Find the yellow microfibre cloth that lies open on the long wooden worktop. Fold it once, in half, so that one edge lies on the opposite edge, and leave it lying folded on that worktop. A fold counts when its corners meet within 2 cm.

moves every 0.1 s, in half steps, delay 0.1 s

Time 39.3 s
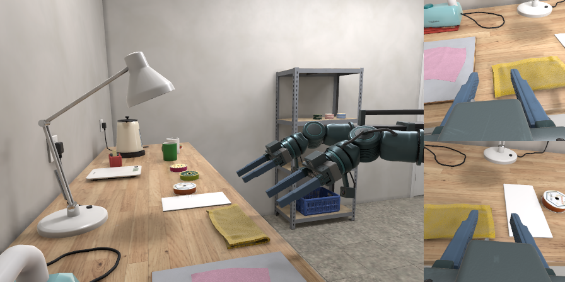C507 R516551436412545484482500598050e596522442 L530551391412545482481500598050e606522389

done
